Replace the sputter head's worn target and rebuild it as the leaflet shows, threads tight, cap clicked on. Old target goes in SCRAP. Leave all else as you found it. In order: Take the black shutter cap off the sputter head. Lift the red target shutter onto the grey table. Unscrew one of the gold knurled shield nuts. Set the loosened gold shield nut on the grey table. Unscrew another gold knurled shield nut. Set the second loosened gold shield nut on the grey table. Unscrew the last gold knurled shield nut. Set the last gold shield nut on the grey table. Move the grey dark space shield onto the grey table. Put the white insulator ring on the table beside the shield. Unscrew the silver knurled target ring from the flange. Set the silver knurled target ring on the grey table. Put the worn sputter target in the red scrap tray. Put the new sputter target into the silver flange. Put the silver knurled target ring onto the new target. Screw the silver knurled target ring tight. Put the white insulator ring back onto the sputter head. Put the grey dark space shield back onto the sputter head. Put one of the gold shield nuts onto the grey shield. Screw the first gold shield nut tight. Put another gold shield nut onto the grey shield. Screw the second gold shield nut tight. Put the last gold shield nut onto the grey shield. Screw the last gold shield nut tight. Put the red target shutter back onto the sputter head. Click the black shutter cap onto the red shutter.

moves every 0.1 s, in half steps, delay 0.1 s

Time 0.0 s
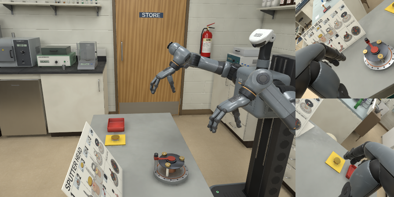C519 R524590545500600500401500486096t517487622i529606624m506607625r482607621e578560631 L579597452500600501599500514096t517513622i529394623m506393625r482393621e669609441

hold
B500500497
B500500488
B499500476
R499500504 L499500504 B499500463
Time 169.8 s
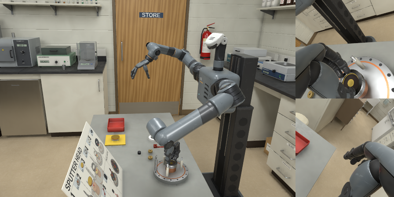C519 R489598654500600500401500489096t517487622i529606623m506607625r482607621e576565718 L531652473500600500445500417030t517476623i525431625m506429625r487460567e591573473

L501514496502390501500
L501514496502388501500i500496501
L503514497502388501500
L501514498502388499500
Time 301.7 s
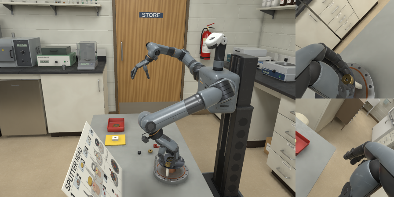C519 R489598653500600501401500489096t517487622i529606623m506607625r482607621e576565718 L525649462500600500402500522016t518471623i525437624m506440624r486457557e581568478

L499502502498608501500
L499502502498608501500
L499502502499608504500
L499502502499608504500
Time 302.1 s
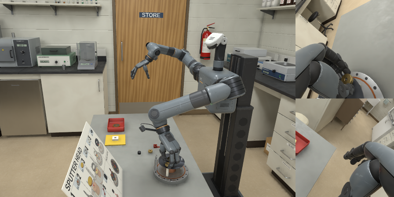C519 R489598653500600501401500489096t517487622i529606623m506607625r482607621e576565718 L525649461501600500448501585016t518470623i525436625m506439624r486457557e593564475

L499502502499608504500
L499502502499608504500t499491498m500503499
L499502502499606504500
L499502502499604504500e592520510
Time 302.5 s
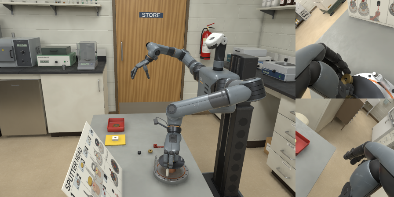C519 R489598653500600501401500489096t517487622i529606623m506607625r482607621e576565718 L525649462501600500525500597016t517470623i525436625m506439624r486457557e614565473

L501502502499598502500
L500500500499566504500
hold
L500500500501506502500
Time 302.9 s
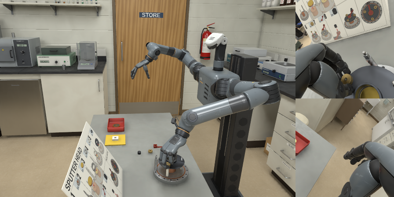C519 R489597653500600501401500489096t517487622i529606623m506607625r482607621e576565718 L525649462501600499579499562016t516470623i525436625m506439624r486457557e628568475

Lt501492498m500503499
Lt501493498i500506498
Lt501495499i500505499m500502499
Lt500498500i500502500m500501500
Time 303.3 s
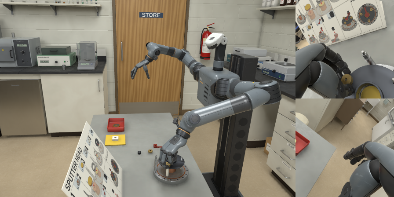C519 R489598653500600501401500489096t517487622i529606623m506607625r482607621e576565718 L525649462500600500580500559018t516471624i525435625m506438624r486457557e629568476

L499498502t499500500i500499500m500499500
Lt500501500i500499500
Lt500501500i500498500m500498500
L500500500t500502500i500498500m500498500
Lt500503500i500497500m500496500
Li500498500m500497500
Lm500497500r500501504
Lt501501500r500501505
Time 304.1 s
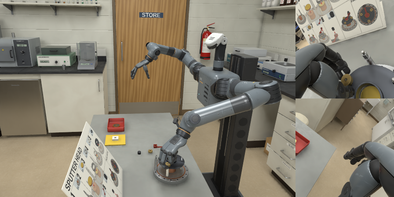C519 R489598653500600501401500489096t517487622i529606623m506607625r482607621e576565718 L525649462500600500580500559025t516474624i525432625m506434625r486457557e629568476

Lt501500500r500501505
Lr500501505
L500498500r500501504
L500494500r500501504
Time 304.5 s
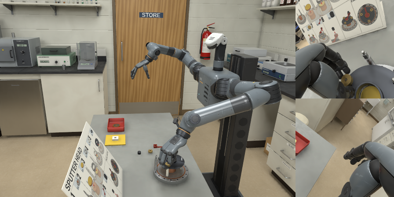C519 R489598653500600501401500489096t517487622i529606623m506607625r482607621e576565718 L525649462500600500580500559026t517474624i525432625m506432625r487458563e629568476

L500490500
L500486500
L502482501
L501484502
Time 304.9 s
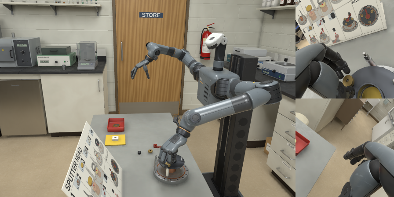C519 R489598653500600501401500489096t517487622i529606623m506607625r482607621e576565718 L525647462500600500580500560026t517474624i525432625m506432625r487459566e630569476

L499488502
hold
L500498500
hold
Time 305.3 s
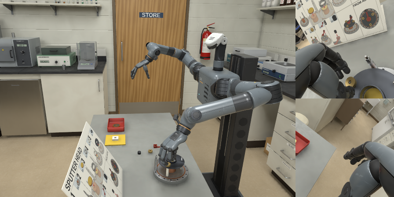C519 R489598653500600501401500489096t517487622i529606623m506607625r482607621e576565718 L525645462500600500580500559026t517474624i525432625m506432625r487459566e631569476

hold
L500500500500476500500t500495500i499506500m500505500
L499502502500450500500
L499502502501422498500t500495500i499507500m500505500
L498500501501400498500t500495500i499507500m500505500
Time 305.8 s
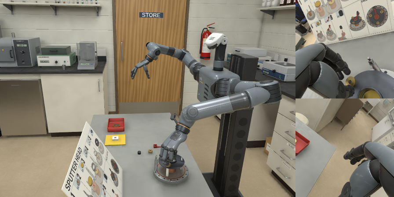C519 R489597653500600501401500489096t517487622i529606623m506607625r482607621e576565718 L526645462500600500569500573019t517471624i525436625m506436625r487459566e628568475

L498500501501390498500t500495500m500505500
L498500501501390498500t500497500i500502500m500502500
L498500499501390496500t501493498i500504498m500504498r500500499
L498502499501388496500t500498500i500500499m500501500r500501500e394492511
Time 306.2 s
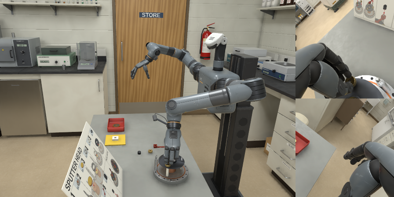C519 R489598653500600501401500489096t517487622i529606623m506607625r482607621e576565718 L525644462499600501498499600008t517466624i524442625m506441625r487459566e609565473

L498500501501388496500
L498498501501390498500i500498501r500500501
L499502502501390498500
L500500500501390498500
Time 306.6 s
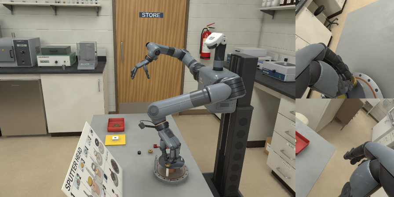C519 R489598653500600501401500489096t517487622i529606623m506607625r482607621e576565718 L525644462499600500425499566006t517464624i524442624m506442625r487460567e589565476

L501500498502390499500
L501500498502390499500
L501500496502392499500e489522501
L501498496502392501500
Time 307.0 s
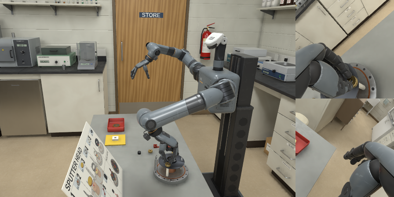C519 R489598653500600501401500489096t517487622i529606623m506607625r482607621e576565718 L525644462500600500401500488006t517464624i524442625m506442625r487460567e581571477

L503496497502392501500
L505498497502390501500
L503498497502390501500
L503498497502390501500
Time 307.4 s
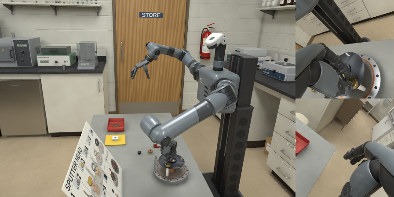C519 R489598653500600501401500489096t517487622i529606623m506607625r482607621e576565718 L525644462500600500440500420006t517464624i524442625m506442625r487460567e584574475

L502498499502390501500
L502500499501390502500
L502500499501390502500
L504500501501390502500
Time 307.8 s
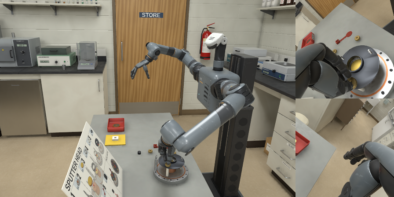C519 R489598653500600501401500489096t517487622i529606623m506607625r482607621e576565718 L526645462501600500519499402006t517464624i524442625m506442625r487460567e602571472

L503500503499390502500
L503500503499390502500e592478519
L501500502501400502500
L499498504501408502500
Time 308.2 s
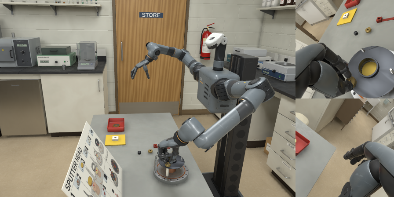C519 R489598653500600501401500489096t517487622i529606623m506607625r482607621e576565718 L526645462502600499585498447006t517464624i524442625m506442625r487460567e622565474

L499502502499432502500e526470517
L499506502497468503500
L499512502498496501500
L499512502500508500500
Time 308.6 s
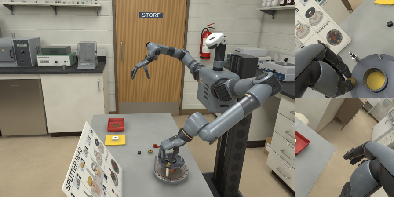C519 R489598653500600501401500489096t517487622i529606623m506607625r482607621e576565718 L526646462500600500600500494006t517464624i524442625m506442625r487460567e628561477

L500512500500526500500
L502510499500550500500
L502510499501574498500
L502510499499594498500
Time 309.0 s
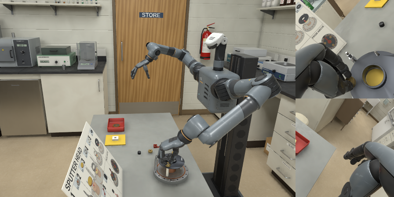C519 R489598654500600500401500489096t517487622i529606623m506607625r482607621e576565718 L526647463499600500597500475005t517464624i524442625m506443624r487460567e626563476

L500510500498606499500
L500508500498610499500
L500508500499612498500t500501500i500501500m500498502
L500508500499612498500
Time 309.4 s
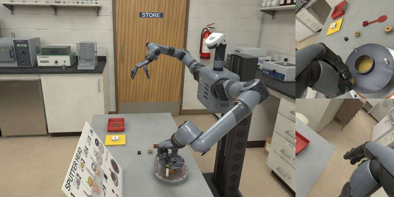C519 R489598653500600501401500489096t517487622i529606623m506607625r482607621e576565718 L526647462499600500555500416005t517464624i524442625m506443624r487460567e611569472

L500508500498610499500m500497502
L500510500498610499500t499501500e408526512
L500510500496610499500m500496502e414512518
L500510500496610499500m500495502
